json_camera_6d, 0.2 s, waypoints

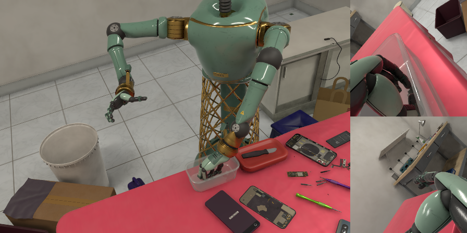R -142 -25 993, 63 33 -70, -75 49 -44, 81, tips 13 -24 96, 18 103 96, 3 103 97. L 112 197 1021, 8 77 64, 88 -36 32, 5, tips 14 -25 90, 15 -48 91, 5 -36 58. Camera 1524, -10 -75 -65
{"right": {"position": [-0.142, -0.025, 0.993], "rotation": [-0.195, -0.806, -0.559, -0.752, 0.489, -0.443], "gripper": 0.081, "thumb": [0.013, -0.024, 0.096], "index": [0.018, 0.103, 0.096], "middle": [0.003, 0.103, 0.097]}, "left": {"position": [0.112, 0.197, 1.021], "rotation": [-0.473, -0.534, 0.701, 0.878, -0.355, 0.322], "gripper": 0.005, "thumb": [0.014, -0.025, 0.090], "index": [0.015, -0.048, 0.091], "middle": [0.005, -0.036, 0.058]}}

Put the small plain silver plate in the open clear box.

{"right": {"position": [-0.142, -0.025, 0.993], "rotation": [-0.196, -0.806, -0.558, -0.752, 0.489, -0.443], "gripper": 0.081, "thumb": [0.013, -0.024, 0.096], "index": [0.018, 0.103, 0.096], "middle": [0.003, 0.103, 0.097]}, "left": {"position": [0.112, 0.194, 1.017], "rotation": [-0.473, -0.534, 0.701, 0.878, -0.356, 0.321], "gripper": 0.013, "thumb": [0.013, -0.019, 0.091], "index": [0.014, -0.056, 0.091], "middle": [0.005, -0.036, 0.059]}}
